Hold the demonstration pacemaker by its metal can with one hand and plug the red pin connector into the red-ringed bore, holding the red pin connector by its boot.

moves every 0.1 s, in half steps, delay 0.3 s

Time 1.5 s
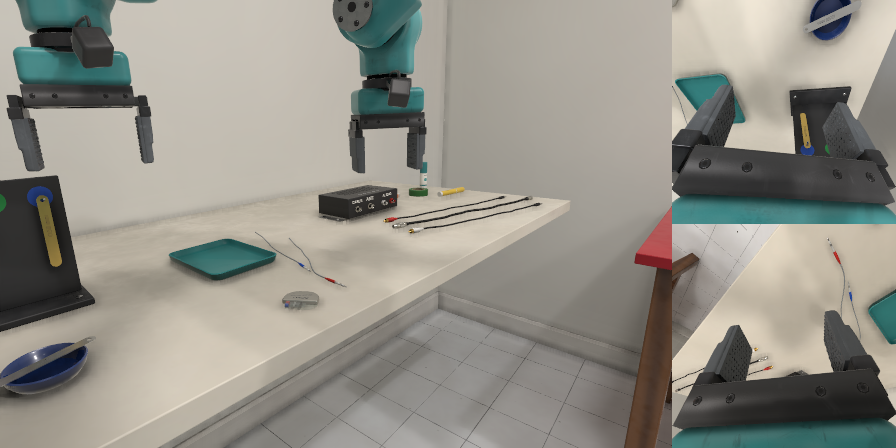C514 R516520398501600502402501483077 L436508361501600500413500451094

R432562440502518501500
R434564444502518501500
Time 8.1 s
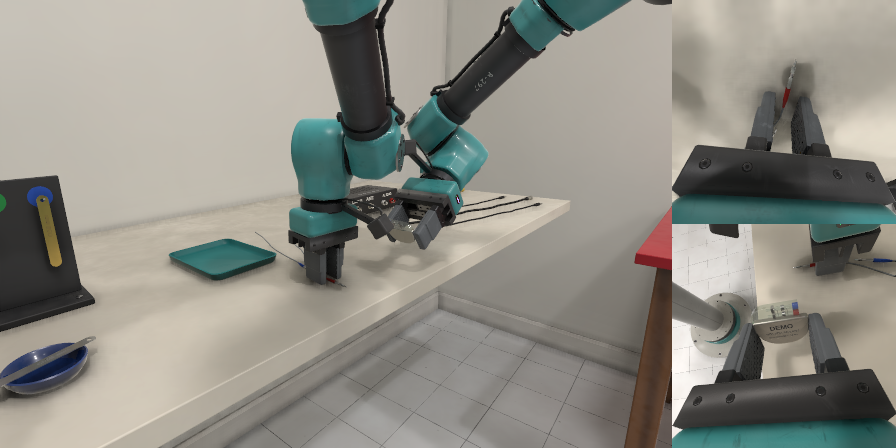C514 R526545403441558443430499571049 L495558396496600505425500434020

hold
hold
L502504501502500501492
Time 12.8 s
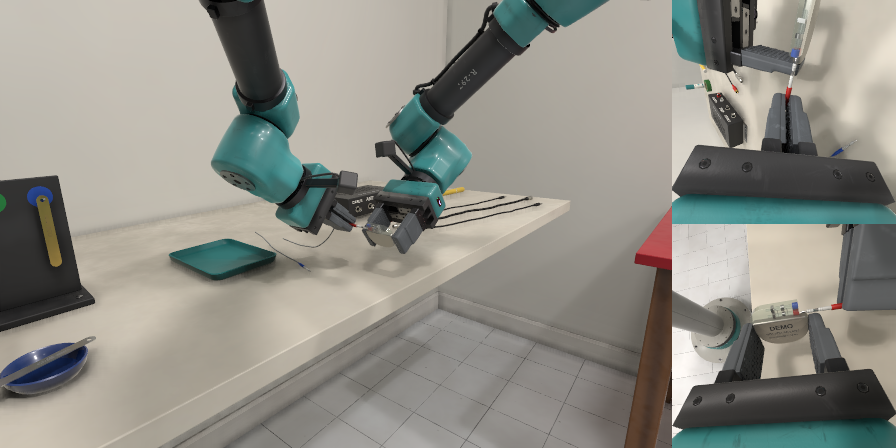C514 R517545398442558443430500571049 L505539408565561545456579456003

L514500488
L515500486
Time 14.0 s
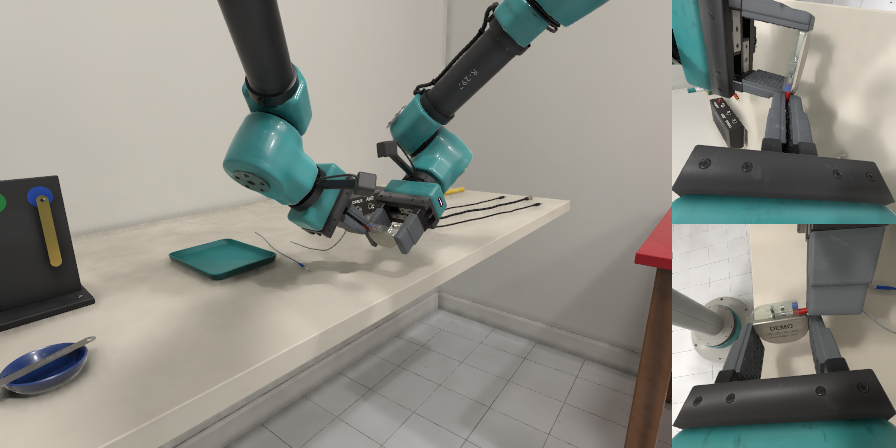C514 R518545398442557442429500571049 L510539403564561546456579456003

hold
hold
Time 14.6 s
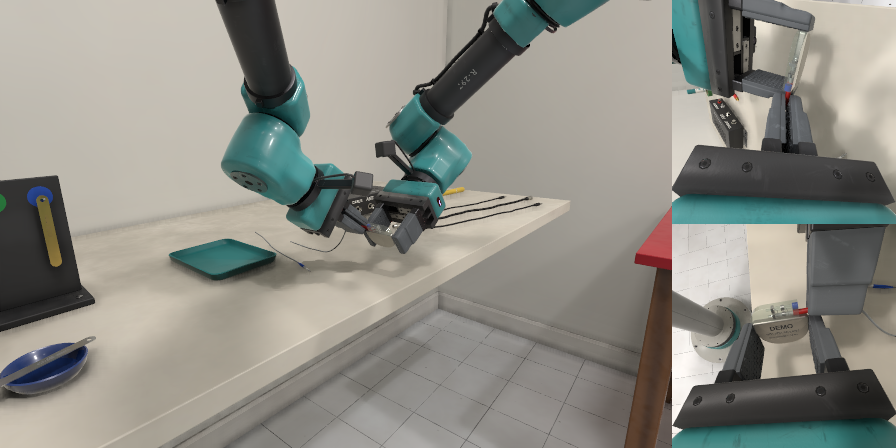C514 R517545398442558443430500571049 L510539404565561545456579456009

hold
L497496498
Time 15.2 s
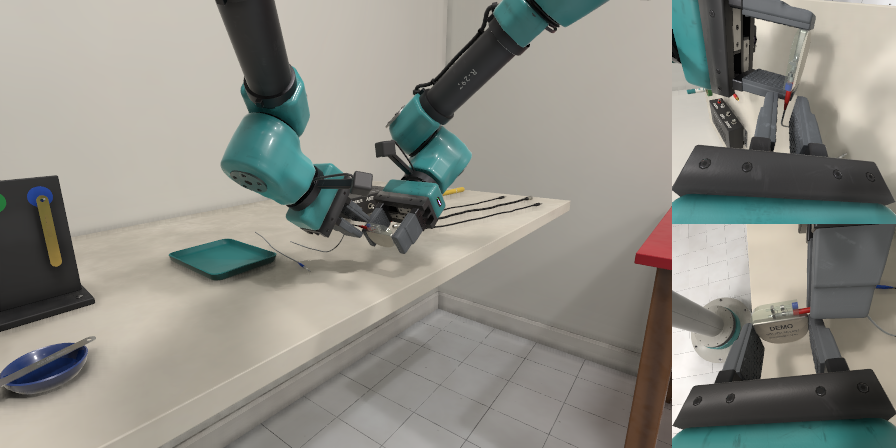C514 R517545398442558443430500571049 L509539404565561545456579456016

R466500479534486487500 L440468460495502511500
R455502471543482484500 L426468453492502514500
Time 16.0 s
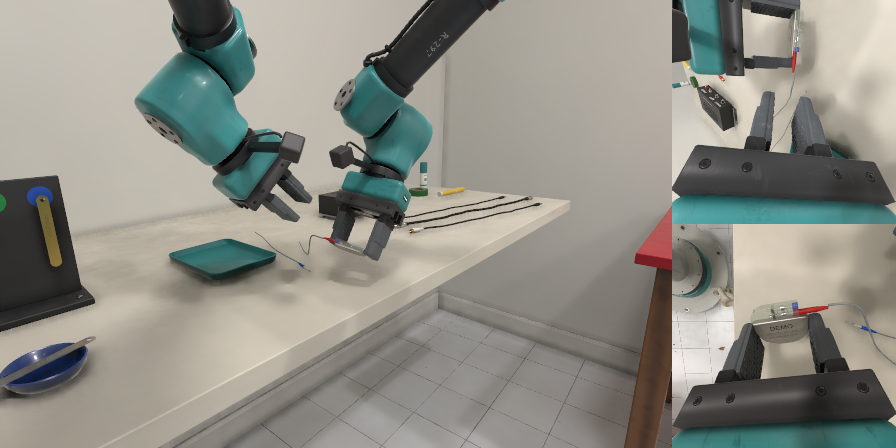C514 R503547389466589468414485549049 L483527387555574538443567452026

R457528475536474474500 L408478443488504521507
R465530480527480479500 L408480440488506521500
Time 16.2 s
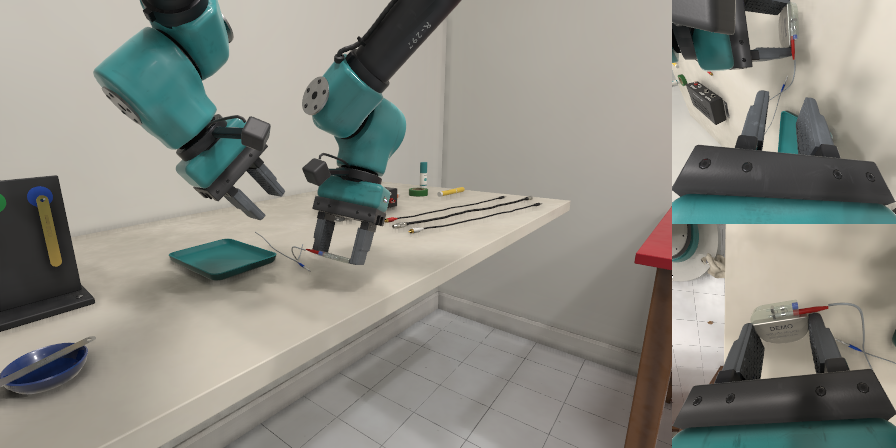C514 R497549385480596481407487536049 L473524380551579534438561450036

R476532486518486485500 L409482441489506519500
R489528492509492491500 L416484449490504518500
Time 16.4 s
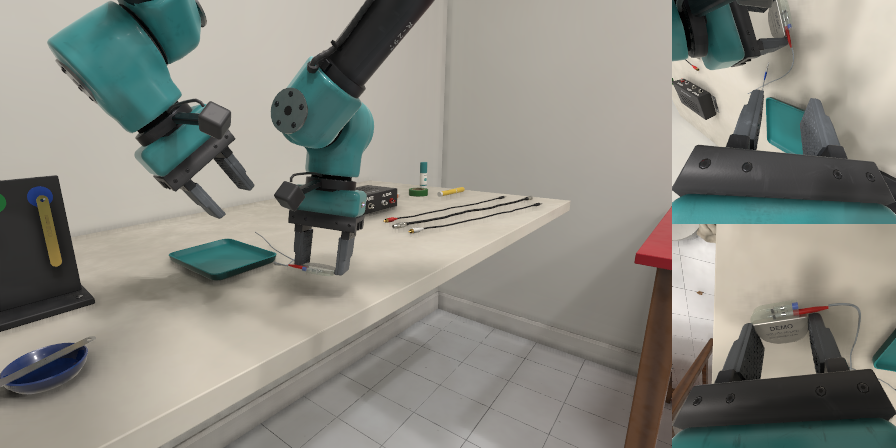C514 R492551382491599494403493524049 L463521374546584530433554449045

R495522497 L430488456490502515500
R500512500 L451492468492502511500
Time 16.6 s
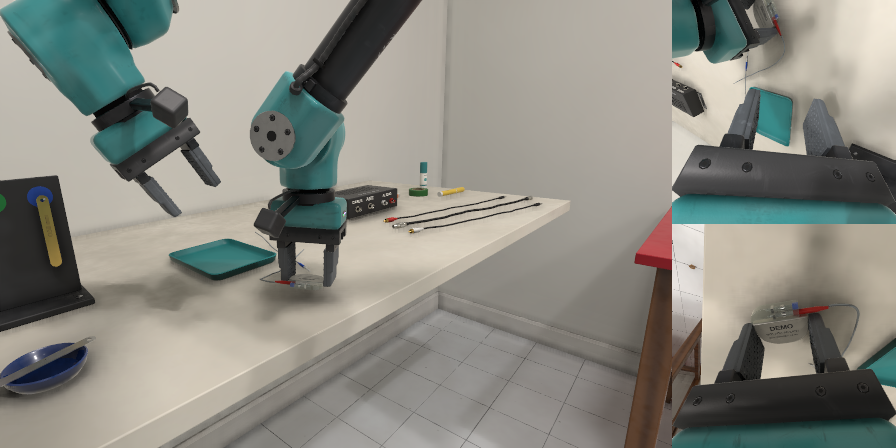C514 R488554380498600503402498517049 L453519368540588525428547449047

R502508501500500500513 L466494479495502507503
L482498490498502503500
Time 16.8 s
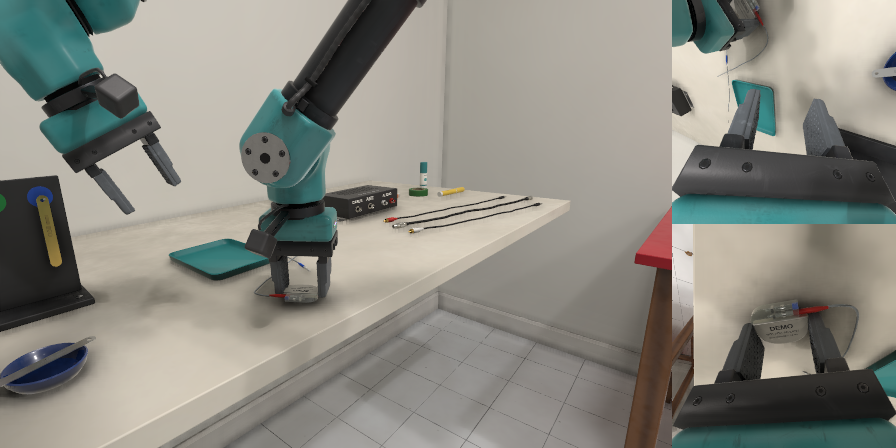C514 R487557380501600505401500515049 L444517363535591522425541448047

hold
hold
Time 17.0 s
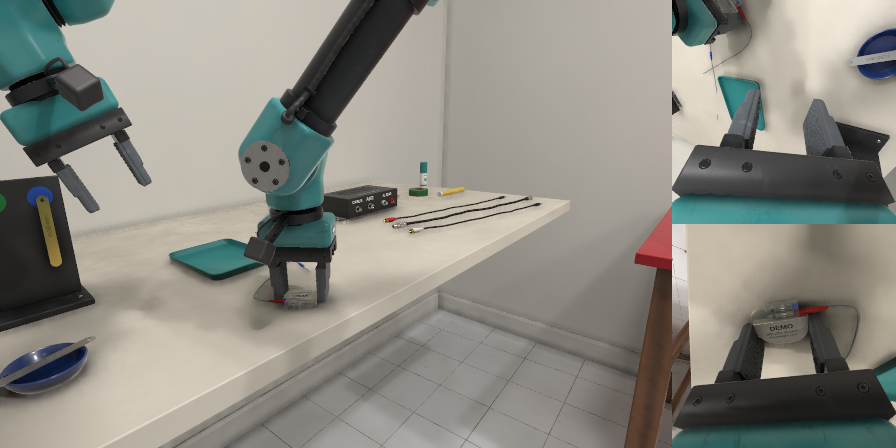C514 R488558380501600505401500515049 L440516359532593519423537448047

hold
hold
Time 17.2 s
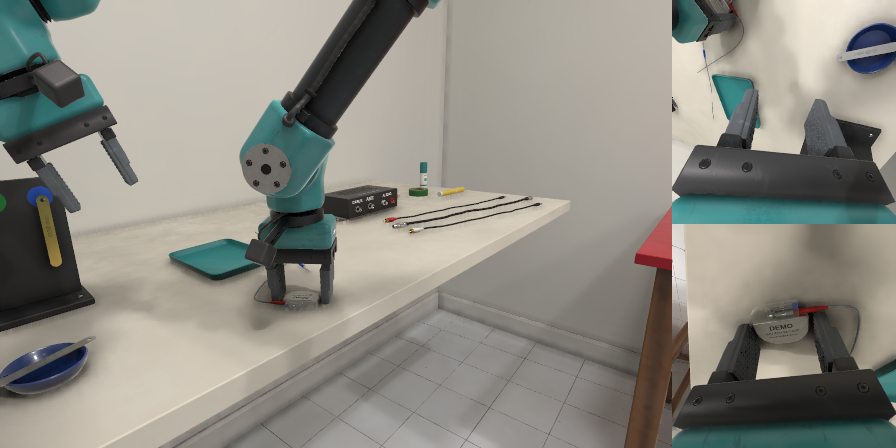C514 R488559380501600505401500515062 L438516359531593519423536448050

R500494500
R498486499500500500503
R500472493
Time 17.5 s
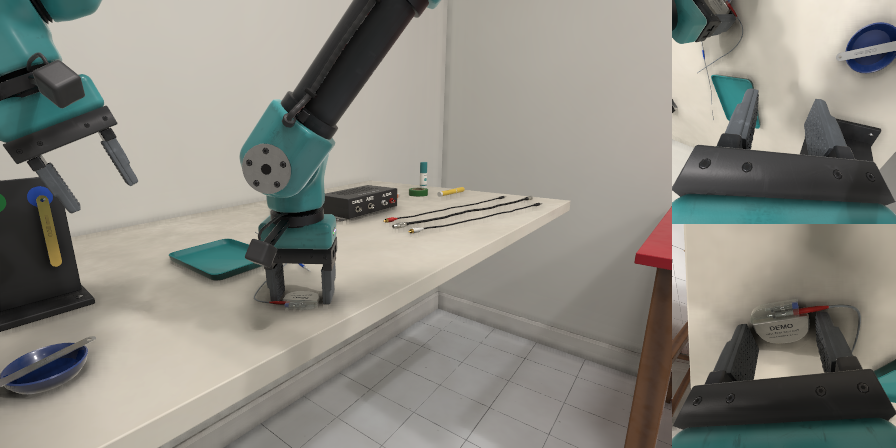C514 R488559380501600505401500515062 L438516359531593518423536448050

R502462487500500500507
R503454475
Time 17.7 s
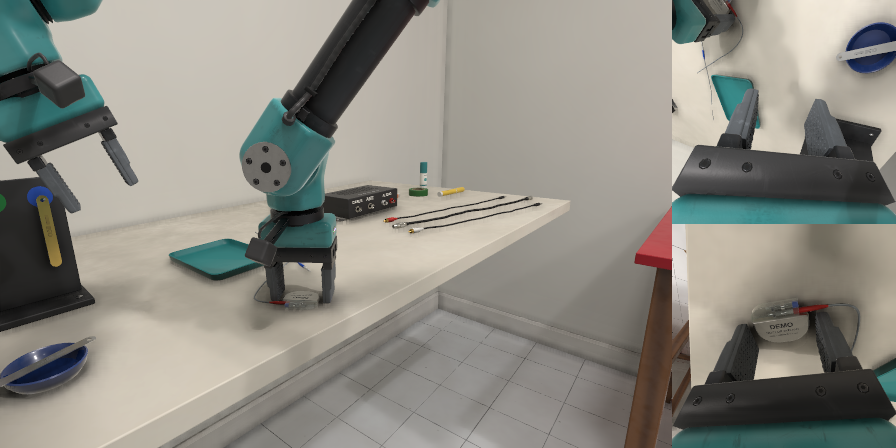C514 R487557380501600505401500515063 L438516359531593518423536448050

R504454463500500500507
R504450456
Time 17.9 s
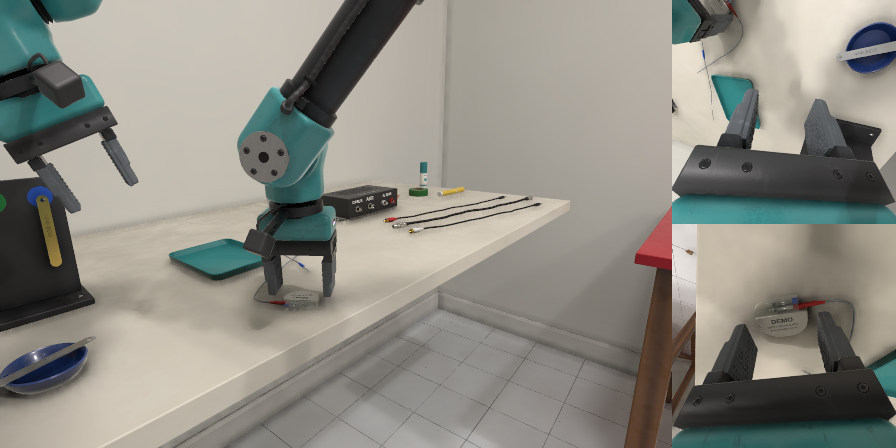C514 R488553378501600505401500515070 L438516359531593518423536448050

R504456456500500500503
R502466465
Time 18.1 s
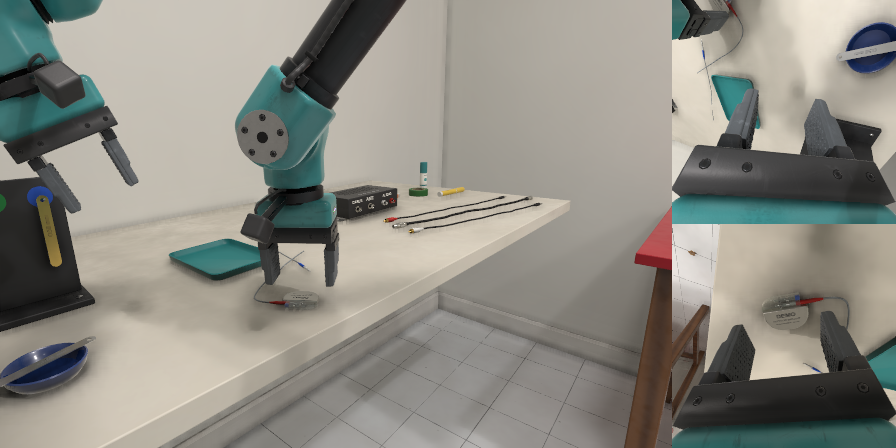C514 R488548374501600505401500515077 L438516359531593518423536448050

R503478478
R501490488
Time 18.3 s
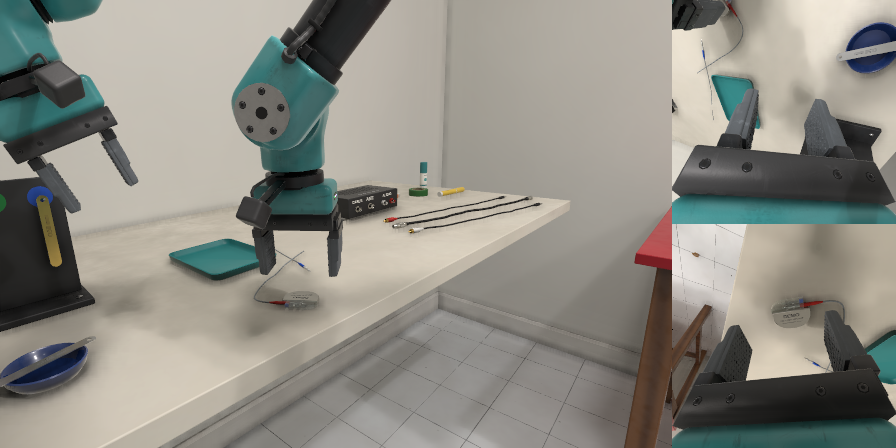C514 R488543370500600505401500515080 L438516359531593518423536448050

R500496497
hold
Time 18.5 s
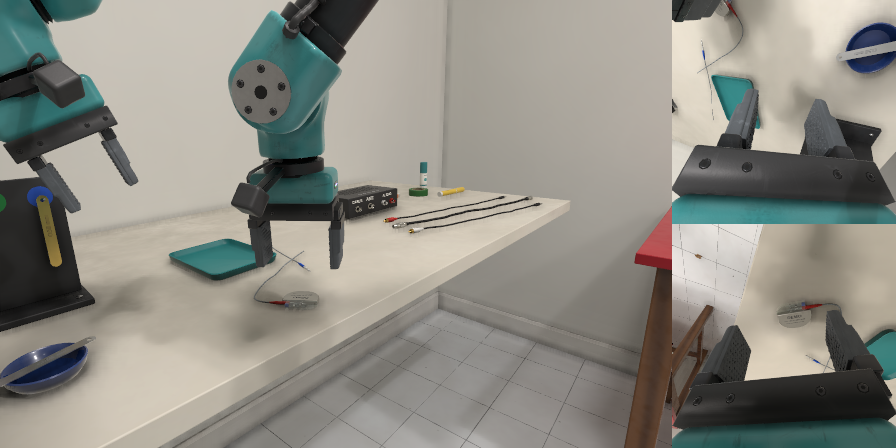C514 R489540367501600505401500515080 L438516359531593518423536448050

hold
R500500500
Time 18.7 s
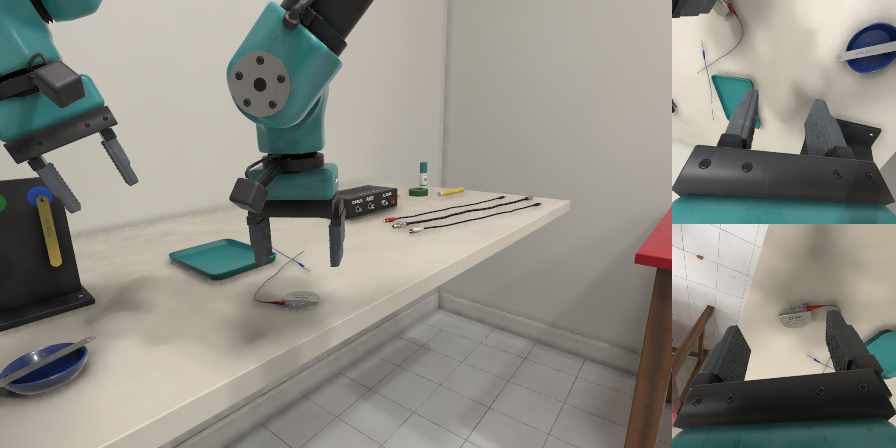C514 R489540367501600505401500515080 L438516359531593518423536448050

hold
hold
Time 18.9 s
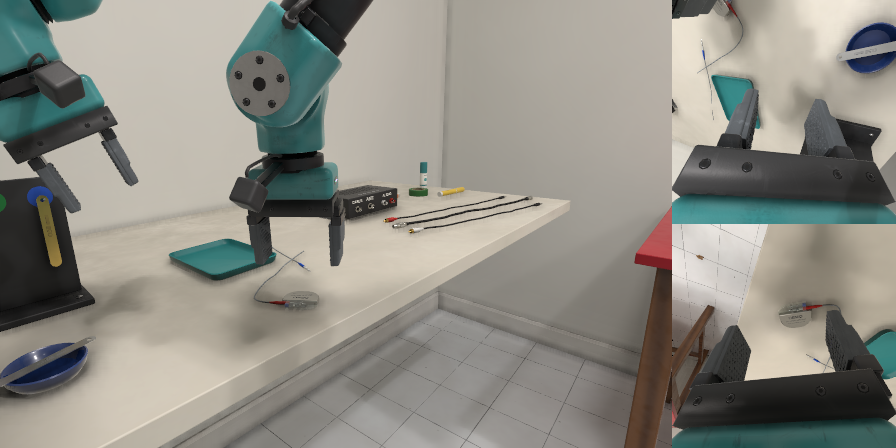C514 R489540367501600505401500515080 L438516359531593518423536448050

hold
hold
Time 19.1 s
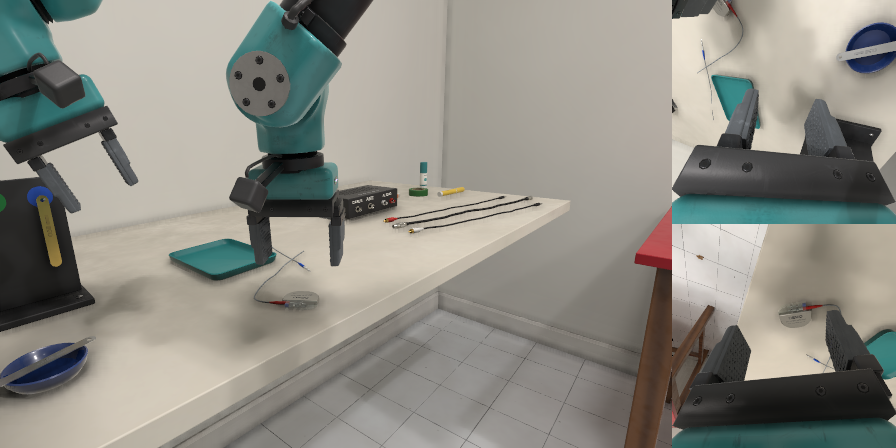C514 R489540367501600505401500515080 L438516359531593518423536448050

hold
hold
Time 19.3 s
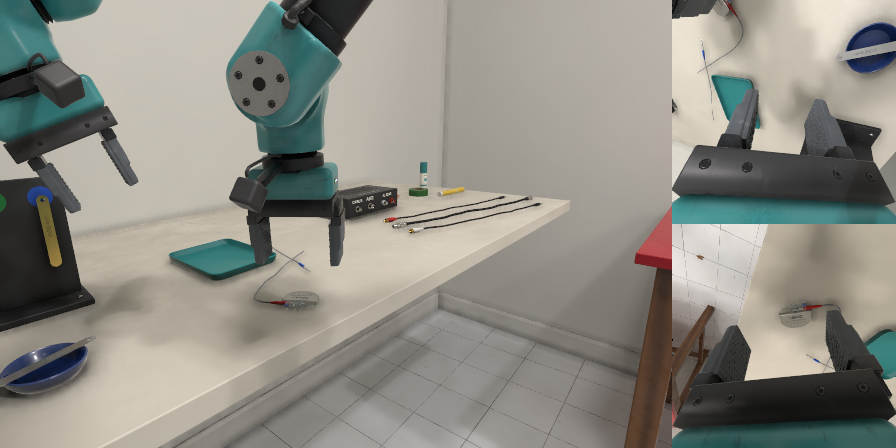C514 R489540367501600505401500515080 L438516359531593518423536448050

hold
hold
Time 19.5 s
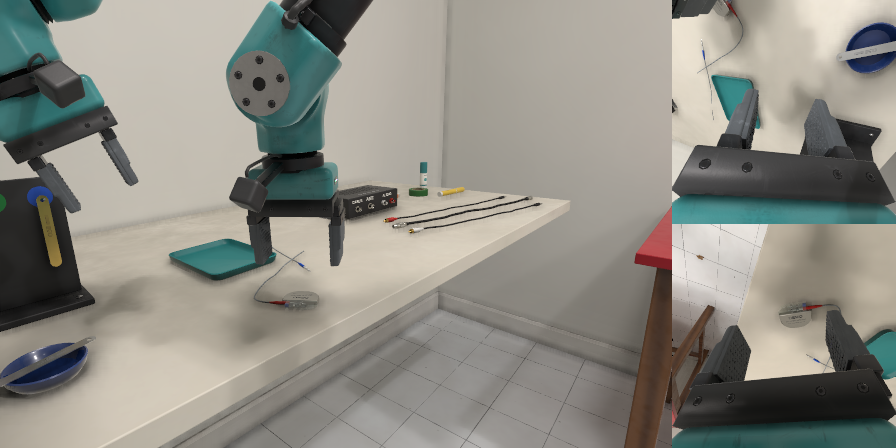C514 R489540367501600505401500515080 L438516359531593518423536448050

done
